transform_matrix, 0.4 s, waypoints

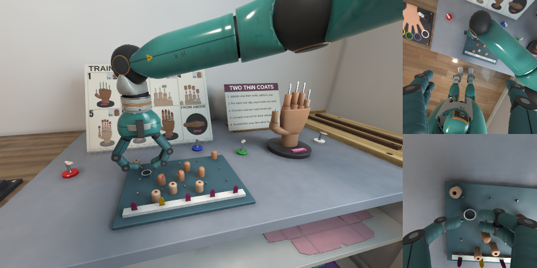R 568 -91 29, 0 0 -100, -13 -99 0, 27, tips 0 -23 130, 12 21 131, -12 21 131. L 435 -66 406, 0 0 -100, 0 -100 0, 126, tips 0 75 145, 12 -74 147, -12 -74 147. Base. Head -28 22. Camera 189 -44 264, 82 -44 -38, -47 -88 0
right matrix: 0.991 -0.131 0.000 0.568 -0.131 -0.991 0.005 -0.091 0.000 -0.005 -1.000 0.029; gripper: 0.027; thumb: 0.000 -0.023 0.130; index: 0.012 0.021 0.131; middle: -0.012 0.021 0.131
left matrix: 1.000 0.000 0.002 0.435 0.000 -1.000 0.001 -0.066 0.002 -0.001 -1.000 0.406; gripper: 0.126; thumb: 0.000 0.075 0.145; index: 0.012 -0.074 0.147; middle: -0.012 -0.074 0.147
base: 0.000 0.000 0.000
head: -0.489 0.385

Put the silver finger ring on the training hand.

right matrix: 0.991 -0.131 0.001 0.568 -0.131 -0.991 0.005 -0.091 0.000 -0.005 -1.000 0.014; gripper: 0.018; thumb: 0.000 -0.019 0.130; index: 0.012 0.016 0.131; middle: -0.012 0.016 0.131
head: -0.491 0.383
